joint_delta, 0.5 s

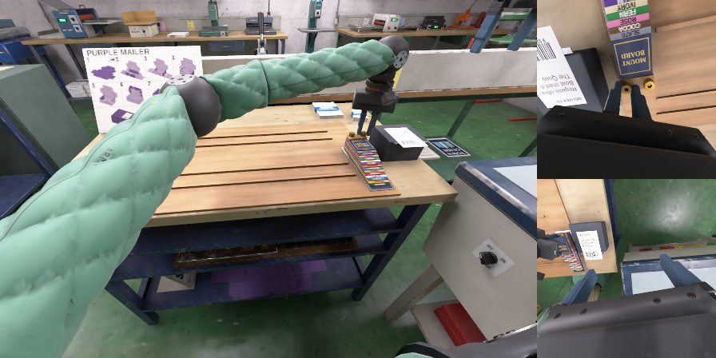R joints 1 113 14 92 114 -102 7, 599 -719 308, 0 0 -100, 0 -100 0, 110. L joints 96 -19 -84 65 93 -95 -127, 661 -468 79, 0 0 -100, 52 85 0, 18. Torso joints 473. Camera 143 -30 401, 74 -18 -65, -24 -97 -1

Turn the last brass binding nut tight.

R500501501499501499499500 L517500501496517496495507 T498
